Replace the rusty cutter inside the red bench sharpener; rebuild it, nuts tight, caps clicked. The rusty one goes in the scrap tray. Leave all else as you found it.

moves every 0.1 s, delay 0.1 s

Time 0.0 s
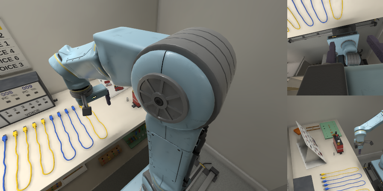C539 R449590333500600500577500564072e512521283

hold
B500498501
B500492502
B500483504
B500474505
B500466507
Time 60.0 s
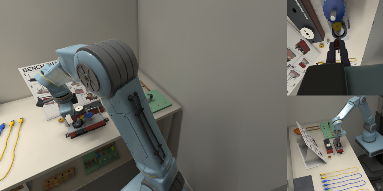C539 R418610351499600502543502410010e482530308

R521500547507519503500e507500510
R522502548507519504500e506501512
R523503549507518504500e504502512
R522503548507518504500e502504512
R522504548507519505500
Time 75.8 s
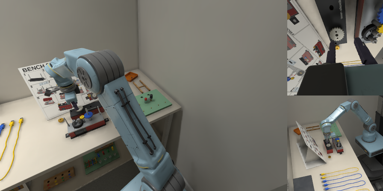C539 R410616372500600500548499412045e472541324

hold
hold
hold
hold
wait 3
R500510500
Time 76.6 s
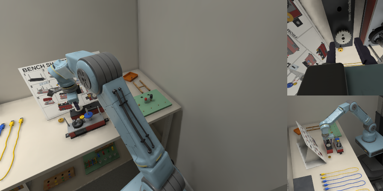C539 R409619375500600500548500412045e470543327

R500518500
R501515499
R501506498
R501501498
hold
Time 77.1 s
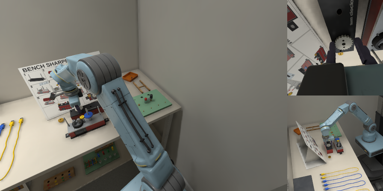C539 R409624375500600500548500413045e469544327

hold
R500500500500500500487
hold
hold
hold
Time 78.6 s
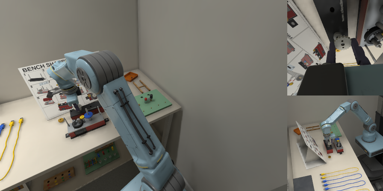C539 R411617370500600500547500412036e472540323

R512476464500502500500
R512479465500502500500
R509487471499502499500
R506494481
R503498491
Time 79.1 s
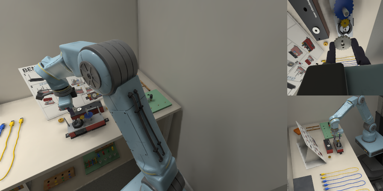C539 R416606353500600500544500410036e482531311

hold
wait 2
R500500500
hold
hold
R500515500
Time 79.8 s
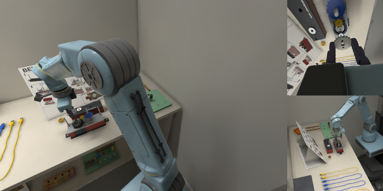C539 R417605350500600500544500410036e483530309

R499529500
R499527500
R500516500
R500511500500500501500
R500509501
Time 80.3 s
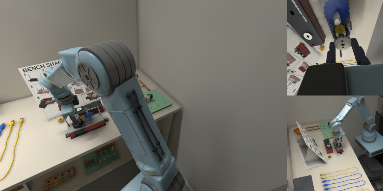C539 R417615350500600500544500410036e481531311

R501506500
R500503500
R500501500
hold
hold
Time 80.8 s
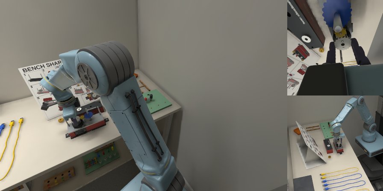C539 R417618350500600500544500410036e480532312

hold
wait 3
R500501500500500500510
R500501500500500500508
hold
hold
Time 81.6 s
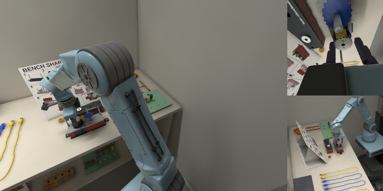C539 R417618350500600500544500410045e480532312

R499497501
R499493502
R499491502
R499493502
R499492510500500500522
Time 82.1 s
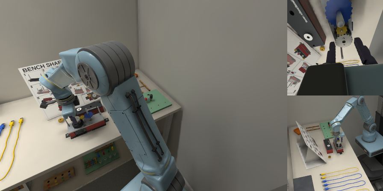C539 R417616351500600500544500410045e480532312

R499489525500499500500
R499489539500498500500
R498492548500498500500
R497500550500498500500
R497514548501497500500
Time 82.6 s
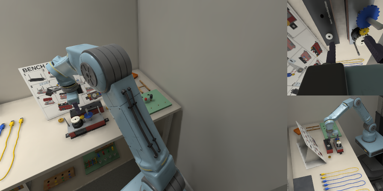C539 R416611369500600500546500411067e478535319

R498523536
R499526519500499500500
R500520506500499500500
hold
hold
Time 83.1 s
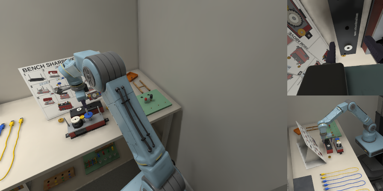C539 R416621382500600500549500413067e473543330

hold
R500500500
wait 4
R500510500
R500519500
R500523500e498506508
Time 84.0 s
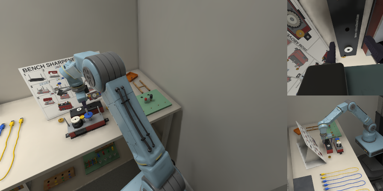C539 R416624382500600500549500413067e472544330

R500521499
R501514499
R501507497
hold
hold
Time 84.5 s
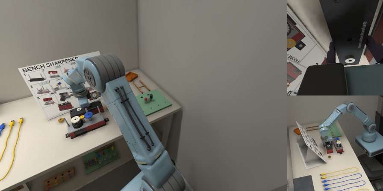C539 R416632381500600500549500413067e471546332

hold
R500500500500500500485
hold
hold
hold
hold
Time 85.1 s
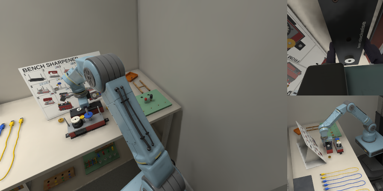C539 R416632381500600500549500413058e472546332

hold
R500500500500500500490
hold
hold
hold
hold
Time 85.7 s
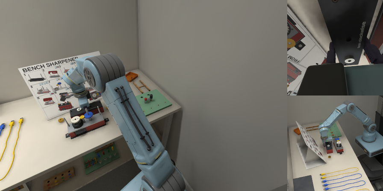C539 R416632381500600500549500413058e472546332

R500494500
R500487500
R501473499
R501460497
R503452492
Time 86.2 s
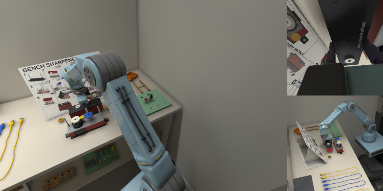C539 R416624381500600500549500413058e473544330

R504449487
R506451480
R508456473
R512465465
R514476460
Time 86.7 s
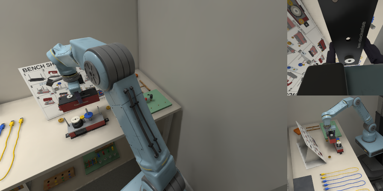C539 R419599370500600500549501413058e480535320

R512491465
R508503476
R504506487
hold
hold
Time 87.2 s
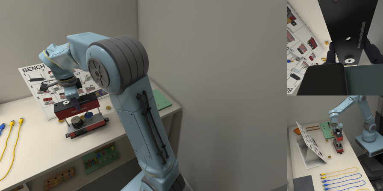C539 R424597357500600501549501413058e488528309

hold
hold
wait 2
R499505500
R499511500
R499514500
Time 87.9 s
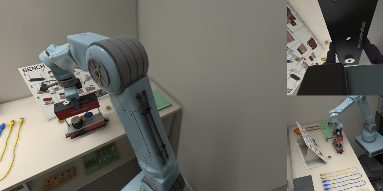C539 R423598357500600500549500413058e487528309

R500513500
R500513500
R500513500
R500510500
R501507500
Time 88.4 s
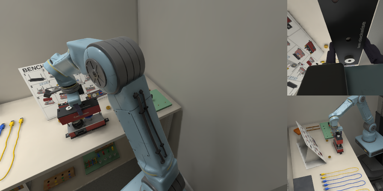C539 R423606357500600500549500413058e486529310

hold
hold
hold
hold
hold
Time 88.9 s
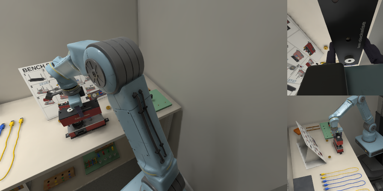C539 R423608357500600500549500413058e485530310

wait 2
R500505499
R500511499
R500515500
R500514500
R500511500e499503506
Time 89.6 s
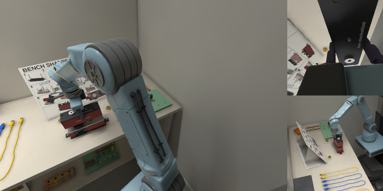C539 R423613357500600500549500413058e484530311

R500508500
R500504500
hold
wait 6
R501502500
R501504500
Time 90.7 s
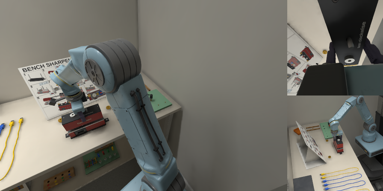C539 R423616357500600500549500413058e484531313

R501504501
R501502502
R502501499
R502500496
R500499499
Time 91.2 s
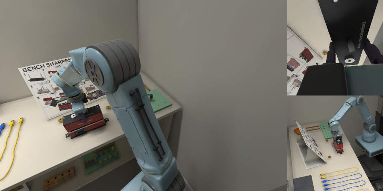C539 R424618357500600500548500413058e484531313

R498500502499499499500
R499500500
R501499497
R501500497
R501500500
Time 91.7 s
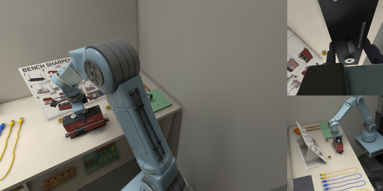C539 R424618357500600500549500413058e483531313

hold
hold
R500499500
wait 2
R500501500
R500503500
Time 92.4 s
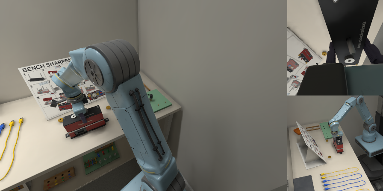C539 R424619357500600500549500413058e483531314

hold
R501501500500500500510
R501501500500500500508
hold
hold
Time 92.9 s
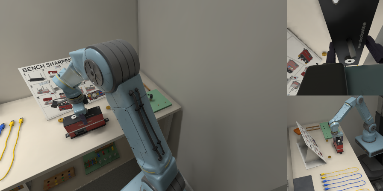C539 R424620357500600500549500413066e483532314

R500500499
R499496501
R498491502
R499484502
R498480501500498500500
R484481501500489500500
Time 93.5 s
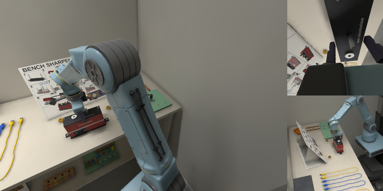C539 R423615358500600500550500413066e484531313

R468485501500478500500
R458486502500471500500
R454485502501467500465
R452494503501466500500
R452506503500466500500
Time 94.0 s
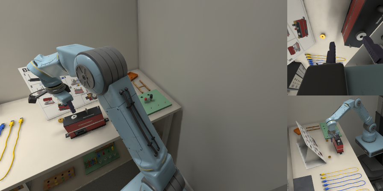C539 R404606359500600500584500445058e475536318

R457523503500466500500
R465536502500466500500
R473544501500465501500
R480547501501467501500e484524519
R488539501501474501500
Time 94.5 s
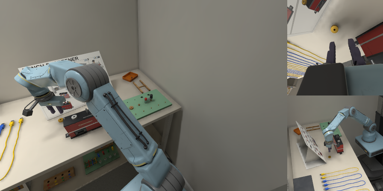C539 R385622360500600500600500506031e459552328

R493528501500481500500
R498514500500490500500
hold
hold
hold
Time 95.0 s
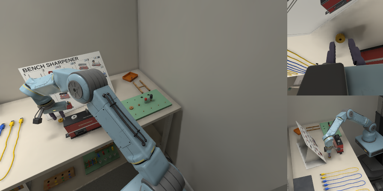C539 R382632360500600500595500530031e456558333

hold
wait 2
R499510500
R499518500
R500516500
R502506501
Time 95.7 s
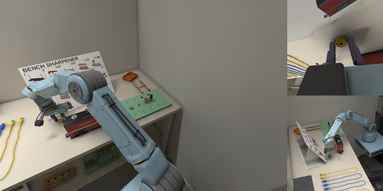C539 R382637360500600500596500530031e455559333

R502502501
hold
hold
R500499500500500500486
hold
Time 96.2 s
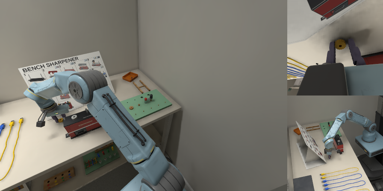C539 R383638360500600500596500529030e455559334

hold
hold
hold
R500500500500500500491
hold
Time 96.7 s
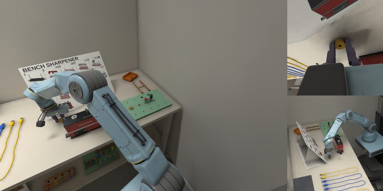C539 R383638360500600500596500529023e455559334

hold
R500496500
R501490499500497500500
R506479495500486500500
R512468492500473500500
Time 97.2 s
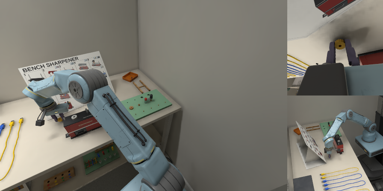C539 R383635360500600500594500534023e455559333

R519460487500464500500
R523459483500460500500
R527460481501458500500
R529463479501458500500
R532467477500458499500e536475488
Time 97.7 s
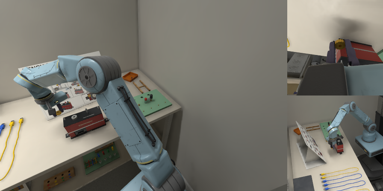C539 R395614352499600501550500587023e469545329

R533473476500459499500e536477488
R528486481500467499500
R521497485500476500500
R511502492499488500500
hold
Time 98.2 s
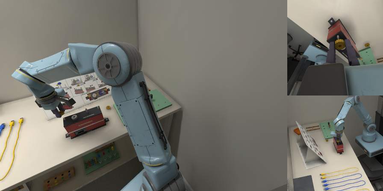C539 R409605341500600500492500600023e485534322

R500500500
hold
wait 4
R499507500
R498514501
R499515501
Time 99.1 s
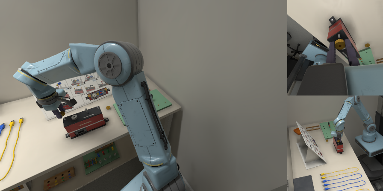C539 R409606341500600500492500600023e486534323

R500511500
R500507500
R500505500
R500503500
hold
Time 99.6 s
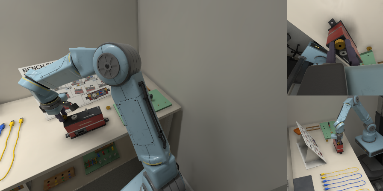C539 R409612341500600499492501600023e484535324

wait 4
R500501500501499500510
R500501500501499500508
R500500501500500500500
hold
R500498501
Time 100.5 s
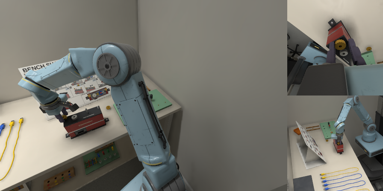C539 R409612341500600500491500600031e484535324

R500496500
R496495501
R490497502
R487500506
R489500513
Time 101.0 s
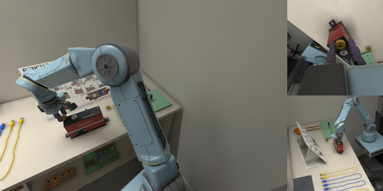C539 R407611341500600500491500600031e483536324

R495500518
R501500520
R507500516
R513500510
R518500504
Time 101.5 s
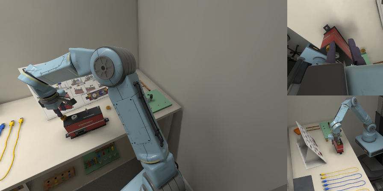C539 R405611348500600500491500600031e481538328

R518501499
R515501495
R511500488
R505500483
R499500481
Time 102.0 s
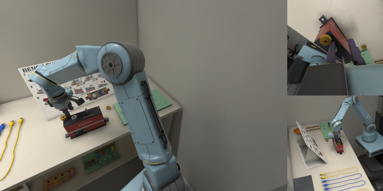C539 R413611348500600500491500600031e487535325

R493500484
R485500487
R479500493
R479500501
R484500506
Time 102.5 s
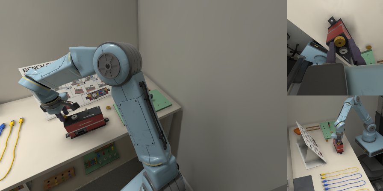C539 R409611341501600500491500600031e484535323

R488500513
R495500517
R501500518e501505510
R507501515
R513501511
